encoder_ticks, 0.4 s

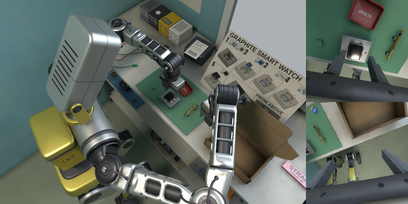R joints 111 55 -88 102 -74 107 -130, 418 -257 243, 0 0 -100, 0 -100 0, 110. L joints 92 19 -92 94 -88 88 -96, 434 28 89, 0 0 -100, 17 -99 0, 51. Torso joints 302. Base. Camera 90 -458 1017, 22 45 -86, 85 -52 -5
3313,2670,1051,3203,1211,3261,563,110,3098,2265,997,3114,1048,3050,961,51,302,0,0,2048

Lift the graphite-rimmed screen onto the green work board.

3313,2670,1051,3203,1211,3261,563,110,3061,2274,971,3131,1013,3016,971,51,302,0,0,2048
